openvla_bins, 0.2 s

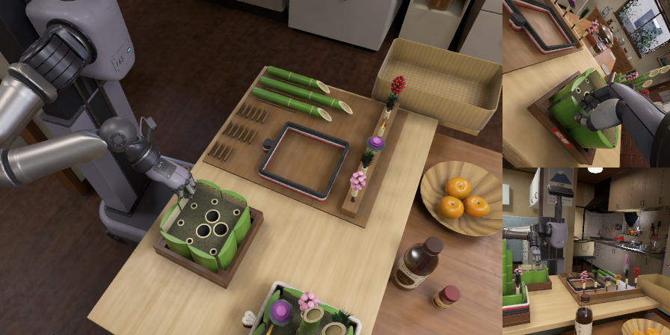R -154 55 867, 8 58 81, 91 28 -29, 7, tips 13 29 104, 20 50 105, 5 49 105, -8 36 46. Base. Camera 851, -4 -56 -83

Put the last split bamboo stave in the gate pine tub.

128 128 129 128 128 128 19 128 117 132 129 134 130 128 135 130 128 128 128 128 128 128
